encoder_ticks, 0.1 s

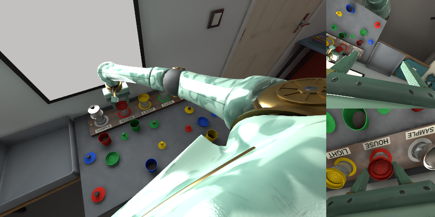R joints 63 16 -65 51 89 -100 76, 573 -183 83, 1 0 -100, 26 97 1, 58. L joints 139 34 -111 106 162 -107 98, 385 148 470, 0 0 -100, 0 100 0, 110. Torso joints 440. Base. Head -41 52. Camera 92 -50 630, 46 -41 -79, -66 -75 0
2769,2233,1313,2625,3061,909,2909,58,3635,2440,784,3251,3890,831,3158,110,440,0,0,2048,1578,2641

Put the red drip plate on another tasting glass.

2768,2233,1312,2627,3061,908,2911,50,3635,2440,784,3251,3890,831,3158,110,440,0,0,2048,1580,2641
